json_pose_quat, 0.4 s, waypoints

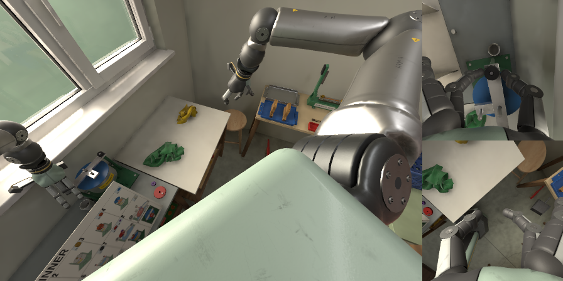R 500 -405 391, 25 0 -97, -1 -100 0, 37, tips 0 -28 145, 23 102 129, 0 26 146, -23 102 129. L 592 403 216, -13 24 -96, 94 35 -4, 30, tips 0 25 145, 23 -102 129, 0 -23 146, -23 -101 131. Base. Camera 115 -39 838, 46 -30 -84, -54 -84 0
{"right": {"position": [0.500, -0.405, 0.391], "rotation": [0.001, 0.992, -0.006, 0.128], "gripper": 0.037, "thumb": [0.000, -0.028, 0.145], "index": [0.023, 0.102, 0.129], "middle": [0.000, 0.026, 0.146], "ring": [-0.023, 0.102, 0.129]}, "left": {"position": [0.592, 0.403, 0.216], "rotation": [0.121, -0.567, -0.812, -0.062], "gripper": 0.030, "thumb": [0.000, 0.025, 0.145], "index": [0.023, -0.102, 0.129], "middle": [0.000, -0.023, 0.146], "ring": [-0.023, -0.101, 0.131]}, "base": [0.000, 0.000, 0.000]}

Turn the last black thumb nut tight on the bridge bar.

{"right": {"position": [0.500, -0.404, 0.392], "middle": [0.000, 0.027, 0.146], "ring": [-0.023, 0.102, 0.130]}, "left": {"position": [0.590, 0.401, 0.216], "rotation": [0.112, -0.675, -0.725, -0.083], "gripper": 0.015, "thumb": [0.000, 0.016, 0.143], "index": [0.023, -0.100, 0.131], "middle": [0.000, -0.011, 0.143], "ring": [-0.023, -0.101, 0.130]}}
